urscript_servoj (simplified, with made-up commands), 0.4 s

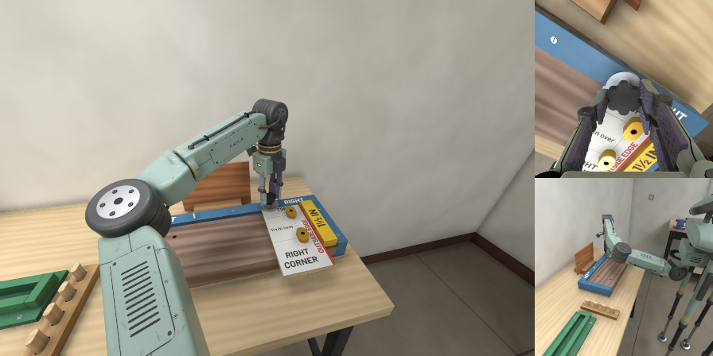R joints -23 106 77 83 -104 -104 88, 744 -192 112, 0 0 -100, 48 -88 0, 38. Torso joints 560. Base. Camera 242 -27 492, 82 -26 -52, -30 -95 0
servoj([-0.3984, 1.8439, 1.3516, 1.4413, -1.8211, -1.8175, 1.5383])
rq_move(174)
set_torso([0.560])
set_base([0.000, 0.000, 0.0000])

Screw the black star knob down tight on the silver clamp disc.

servoj([-0.4028, 1.8457, 1.3525, 1.4503, -1.8214, -1.8123, 2.4357])
rq_move(193)
set_torso([0.559])
set_base([0.000, 0.000, 0.0001])
